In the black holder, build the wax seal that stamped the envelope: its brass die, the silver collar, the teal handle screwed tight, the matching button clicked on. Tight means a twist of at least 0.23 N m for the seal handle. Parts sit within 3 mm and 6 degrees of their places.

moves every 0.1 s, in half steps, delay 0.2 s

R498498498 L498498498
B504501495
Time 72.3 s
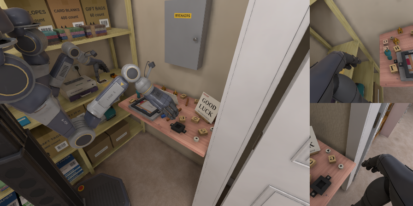C535 R506605385512593535586507450096t515488623i521606624m504606625r487607622l472604602e422602347 L411596466516599505473510404096t515512623i521394624m504394625r487393622l472396602e351606409

B514503481
L502500500 B527506463
B539508448
B546508440
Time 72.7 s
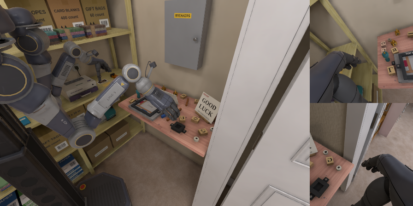C535 R510604380515593534583507445096t515488623i521606624m504606625r487607622l472604602e426602348 L419595466517598505468510406096t515512623i521394624m504394625r487393622l472396602e359606414

B547508438
R504502497 B542508444
B533506455
B521504471
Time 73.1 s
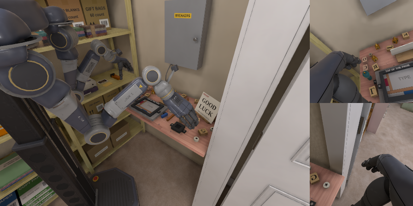C535 R533606366520593530571507430096t515488623i521606624m504606625r487607622l472604602e439602350 L461596468517599500450509414096t515512623i521394624m504394625r487393622l472396602e385606427

B508501488
hold
hold
hold
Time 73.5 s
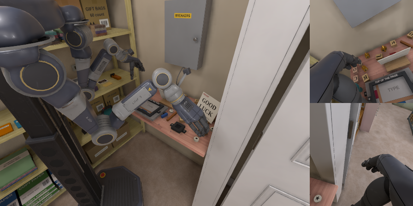C535 R534605362522593530568507427096t515488623i521606624m504606625r487607622l472604602e442602349 L466595466517599500447509416096t515512623i521394624m504394625r487393622l472396602e392606430

hold
hold
hold
hold
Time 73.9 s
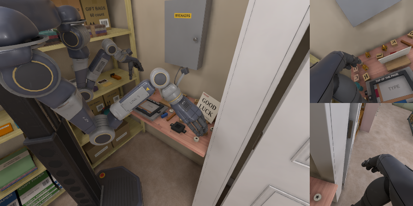C535 R534605362522593529568507427096t515488623i521606624m504606625r487607622l472604602e443602350 L466596467517599500447509416096t515512623i521394624m504394625r487393622l472396602e393606430

hold
hold
hold
R500508500e502506502 L500508500e502508500
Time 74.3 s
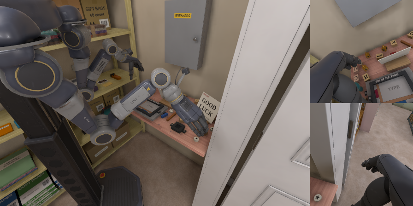C535 R534605362522593529568507427096t515488623i521606624m504606625r487607622l472604602e443602350 L465595466517598500447510416096t515512623i521394624m504394625r487393622l472396602e392606430

R500520498e502520502 L500520500e502520500
R500532498e502532502 L498532498e504534501
R498540498e500540500 L498540498e500540500
R498548498e497544496 L498550498e488540500
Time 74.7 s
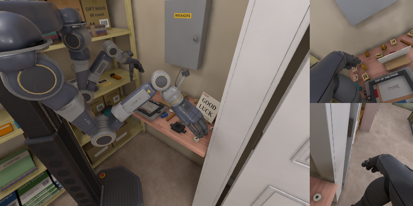C535 R534611362522593529568507427096t515488623i521606624m504606625r487607622l472604602e443606350 L466601467517599500447509416096t515512623i521394624m504394625r487393622l472396602e392610430

R498552498e495544495 L498552498e484538499
R498546498e498542498 L498546498e492540500
R498540500e500540500 L498540498e500542500
R498536500e502540502 L498536498e506542501
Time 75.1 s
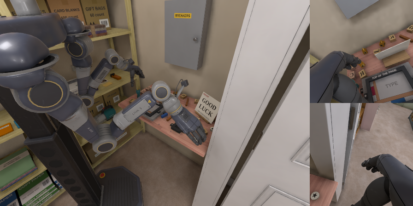C535 R534621362522593530568507427096t515488623i521606624m504606625r487607622l472604602e442616349 L466612467517599500447510416096t515512623i521394624m504394625r487393622l472396602e389618430

R498538498e502540502 L498536498e506542501
R498538498e502540502 L498538498e504542499
R498538498e502540502 L498540498e502542500
R498540498e500542500 L498542498e500542500
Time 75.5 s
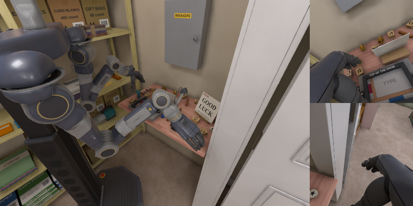C535 R534629362522593529568507427096t515488623i521606624m504606625r487607622l472604602e442624349 L466619466517599500447509416096t515512623i521394624m504394625r487393622l472396602e390627430

R498542498e500542500 L498542498e502542500
R498540498e502542502 L498540500e506542501
R500540498e502540502 L498538500e506542501
R500538498e502540502 L500538498e506542501
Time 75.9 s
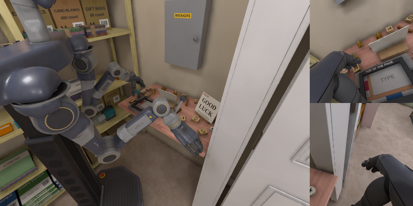C535 R534639362522593529568507427096t515488623i521606624m504606625r487607622l472604602e442634349 L465630467517599500447509416096t515512623i521394624m504394625r487393622l472396602e390637429

R498530500e505538505 L500530498e516544501
R498518500e507528505 L498518498e520536500
Re505512503 L498506498e512516500
hold
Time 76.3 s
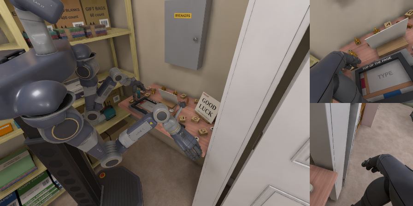C535 R534645362522593529568507427096t515488623i521606624m504606625r487607622l472604602e443642350 L466635467517599500447509416096t515512623i521394624m504394625r487393622l472396602e393645430

hold
hold
R498502498
hold
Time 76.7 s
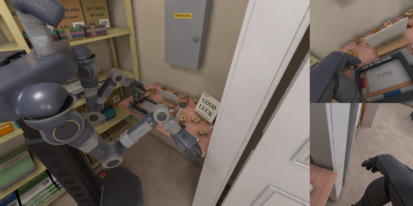C535 R534645362522593529568507427096t515488623i521606624m504606625r487607622l472604602e443642350 L465635466517599500447509416096t515512623i521394624m504394625r487393622l472396602e393646429

Li499500500m500508500r500503501
Li497500500m500530494r500525500l501510505
Li495500500m501553474r501555484l504540505
Li495500500m502550454r502558458l507562483
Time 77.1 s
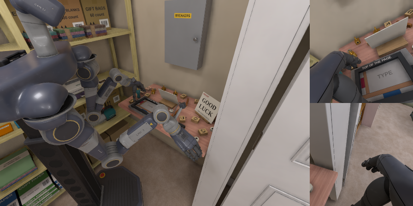C535 R534645362522593529568507427096t515488623i521606624m504606625r487607622l472604602e443642350 L466635466517599500447509416096t515512623i520394624m504406625r487401623l472398603e393646430

Lm502529458r502537446l506551456
Lm501509476r501512463l503523457
Lr501501485l500502474
Lm500500498l500500494
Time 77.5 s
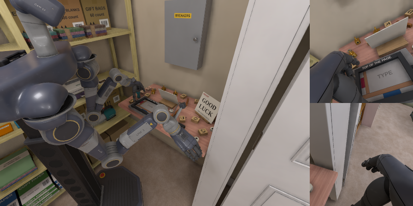C535 R534645362522593529568507427096t515488623i521606624m504606625r487607622l472604602e443642350 L466635466517599500447509416072t515512623i515395624m506456577r490460570l479462569e393646430

Lm500500499r500500499l501500498
L501500504502504500500t500494502i500512502r500500499l501499498
L509500516504510501500t500488502i500517502
L516500527507520503500t500489501i500515501
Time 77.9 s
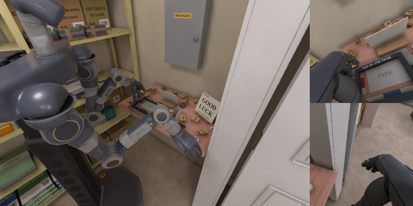C535 R534645362522593529568507427096t515488623i521606624m504606625r487607622l472604602e443642350 L466635467517598501446510417069t515511623i515398624m506456575r490460567l479462561e393646429

L524500538511528504500t500489500i500511500
L528500545513532503500t500491500i500511500
L530500549513534503500t500490500i500504500
L530498549513534503500t500490500i500504500
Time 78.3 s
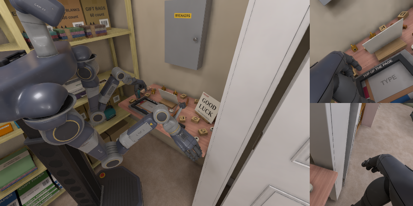C535 R534645362522593529568507427096t515488623i521606624m504606625r487607622l472604602e443642350 L471636475515599504431514429045t515496625i515417626m506457574r490460566l479461560e401647429

L528498547513534503500t500491500i500503500
L528500547513534505500t500496500i501510499m500500499r500500499l500500499
L528500549513534505500t500501500i500502500m500500499r500499500l500501500
L528500549513534503500t500496499i500505499r500499500
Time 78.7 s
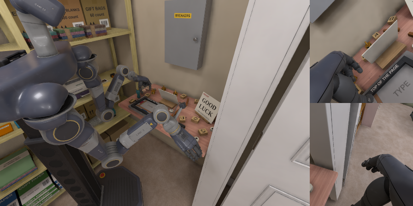C535 R534645362522593529568507427096t515488623i521606624m504606625r487607622l472604602e443642350 L479636487513599510413516454030t515486625i516425625m506457574r490460566l479461559e415646431

L528500547515534503500t500498499i500497500m500500501r500500501
L528500547515534503500i500497500
L530500547513534503500l500499500
L530498547513534503500
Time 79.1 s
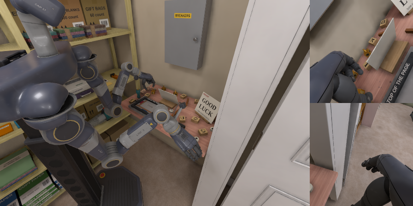C535 R534645362522593529568507427096t515488623i521606624m504606625r487607622l472604602e443642350 L485636497514598516404517476029t515484624i515423625m506457574r490460566l479462560e427643438

L528498547513534503500
L528500547513532505500
L528500547515532505500
L528498547515534503500
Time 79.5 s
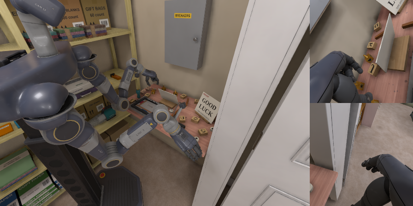C535 R534645362522593529568507427096t515488623i521606624m504606625r487607622l472604602e443642349 L492636508515597521401515503030t515484624i515422625m506457575r490460567l479461560e436638448

L528498547513534503500
L528500547513534503500
L528500547513534503500
L528500547513534503500
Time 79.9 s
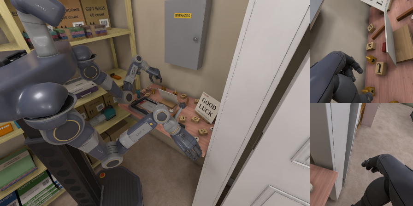C535 R534645362522593529568507427096t515488623i521606624m504606625r487607622l472604602e443642349 L498636519518595526405510529030t515484624i515422625m506457575r490460567l479461560e442631459

L528504547513534503500
L528518545513530503500
L525546540511526502500
L519566531509520502500
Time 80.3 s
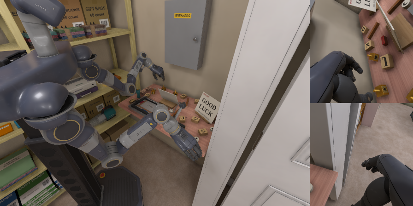C535 R534645362522593529568507427096t515488623i521606624m504606625r487607622l472604602e443642349 L505639530522593530415503553030t515484624i515422625m506457575r490460567l479461560e445623470

L510564518506510501500
L505548505
L500524498
hold
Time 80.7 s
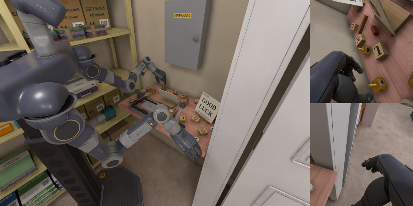C535 R534645362522593529568507427096t515488623i521606624m504606625r487607622l472604602e443642349 L509652536524592531420500561030t515484624i515422625m506457575r490460567l479461560e444621473

hold
hold
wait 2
L499494496
hold
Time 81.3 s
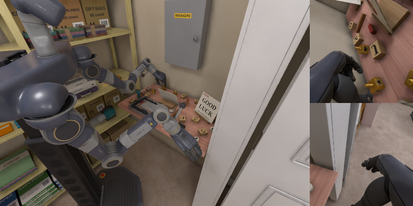C535 R534645362522593529568507427096t515488623i521606624m504606625r487607622l472604602e443642349 L508653535524592532420500560030t515484624i515422625m506457575r490460567l479461560e444622472

L497496496
hold
hold
L503516504
L508534509500502500500
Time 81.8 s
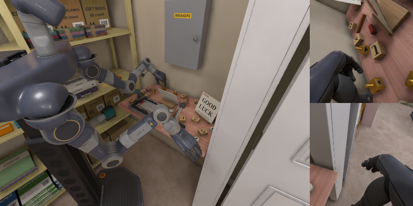C535 R534645362522593529568507427096t515488623i521606624m504606625r487607622l472604602e443642349 L508652535524592532420500560030t515484624i515422625m506457575r490460567l479461560e444622472

L510540510
L508536509
L507530507
L506524507
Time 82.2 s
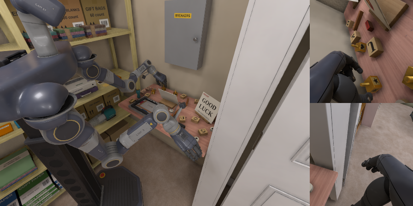C535 R534645362522593529568507427096t515488623i521606624m504606625r487607622l472604602e443642349 L510660537524592531421500561030t515484624i515422625m506457575r490460567l479461560e444620474

L503512504
hold
hold
Lt500496500i500504500
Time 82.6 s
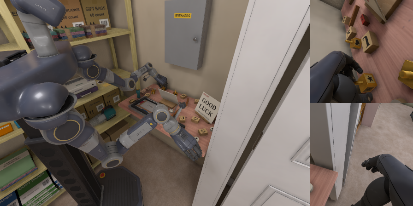C535 R534645362522593529568507427096t515488623i521606624m504606625r487607622l472604602e443642349 L512664539524592531421500561030t515484624i515422625m506457574r490460567l479461560e444619475

L500500498t500495500i500505500
hold
Lt500496500i500504500
Li500504500
Lt500497500i500504500
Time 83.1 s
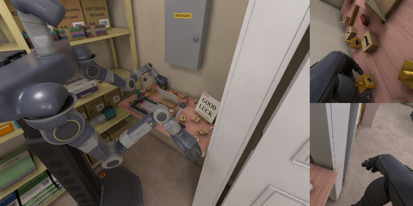C535 R534645362522593529568507427096t515488623i521606624m504606625r487607622l472604602e443642349 L512664539524592531421500561023t515480624i515426625m506457574r490460567l479461560e444619475

Lt499497500i499504500
Lt499497500i499504500
Lt500497500i500505500
Lt500501500i500501500
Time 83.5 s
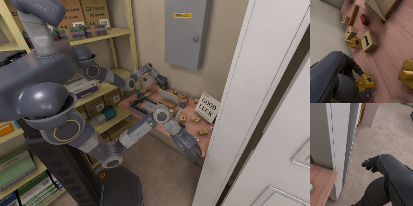C535 R534645362522593529568507427096t515488623i521606624m504606625r487607622l472604602e443642349 L512664539524592531421500561017t515476624i515431625m506457574r490460567l479461560e444619475

Lt500492499i501508498m500500499r500500498l500500499
L498498498t501483496i502516495m500500497r500500497l500500497
Lt502477493i503522492r500500497l501500497
Li503521493m500500497r500500497
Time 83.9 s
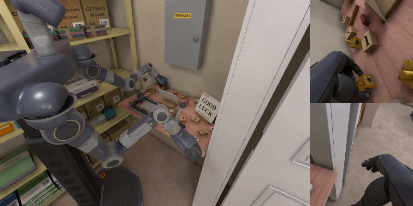C535 R534645362522593529568507427096t515488623i521606624m504606625r487607622l472604602e443642349 L512664539524592531421500561015t515475624i515433625m506457573r490460565l478461559e444619475

Lt503478494i504522493m500500497r500500497l501499498
Lm500500497r500500497l500500498
Lm500500497r500500497l500500498
R497498495 L497494495t502478493m500500497r500500497l500500498
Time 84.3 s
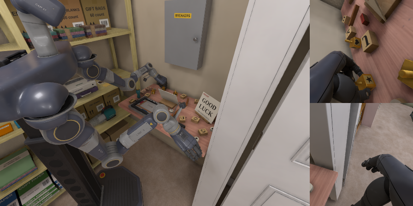C535 R534645362522593529568507427096t515488623i521606624m504606625r487607622l472604602e443642349 L512664539524592531421500561014t515475624i516434625m506456569r490460561l479460555e444619475

R493494475498506498500 L489478486502500498500
R488490451493514497500 L476460472503500495500m500500497r500499497l500499498
R482488430489520496500 L455454450504502491500e487548448
R478484415487526497500 L438456429504502489500e474562432
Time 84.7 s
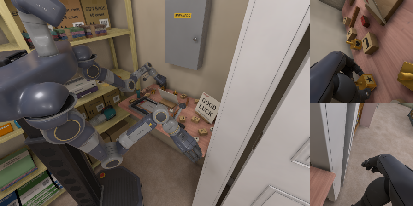C535 R533644357524594526565505424096t515488623i521606624m504606625r487607622l472604602e442642348 L509661537526591532421501561014t515474624i516434625m506456566r491460558l479460553e443623472

R477482407487528497500 L429460421504502489500m500499498r499499499l500499499e461562430
R477484407487528495500 L428462419505502487500
R479484408487526495500 L429462421505502487500
R480484412487526497500 L431462420503502487500r500498499l500500499
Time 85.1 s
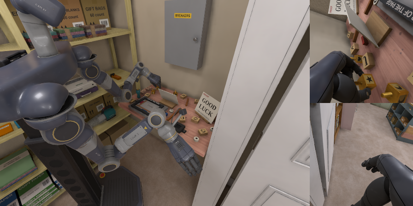C535 R528640335532594509546493411096t515488623i521606624m504606625r487607622l472604602e440644345 L493651519536586536422506562015t516474624i516434625m506455563r490458556l478458552e435636457

R484488430489522496500 L440464414502502489500
R488492449491516498500 L452468408502504491500
R492496471 L478476400499504496500
L505482397496504503500
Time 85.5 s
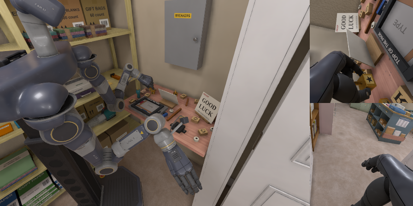C535 R525638321534594498533486407096t515488623i521606624m504606625r487607622l472604602e439644343 L482644500542582537424510564015t516474624i516434625m506455563r490457556l478458551e423644443

L532490397493504507500
L547496402494504509500
R500498500 L552498406494504511500
L552496404492504512500
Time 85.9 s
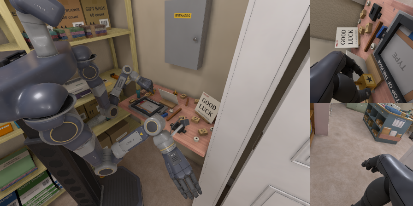C535 R525638321534594498533486407096t515488623i521606624m504606625r487607622l472604602e439645342 L488643481539586534425508565015t516474624i516434625m506455563r490457556l478458551e416646435

L552496404492504512500
L552498406494504511500
R498500498 L554504407496504509500
L554508407497502507500
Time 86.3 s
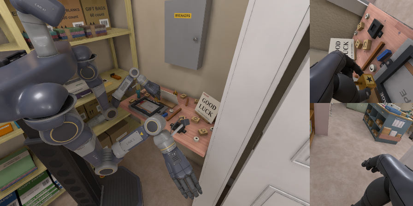C535 R525638321534594498533486407096t515488623i521606624m504606625r487607622l472604602e439644343 L499643460531591528426504567015t516474624i516434625m506455563r490457556l478458551e418646435

L555512409499500504500
L557514411
L559518410502498500500
L557522411
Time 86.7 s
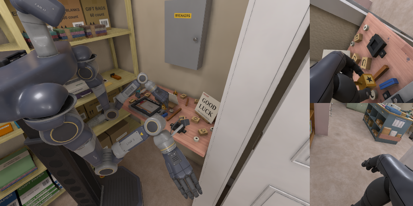C535 R525638321534594498533486407096t515488623i521606624m504606625r487607622l472604602e439644342 L512646440527592527426502567015t516474624i516434625m506455563r490457556l478458551e422645433

L558522413502498500500
L555522419502498500500
L542528438
L526532460502500500500
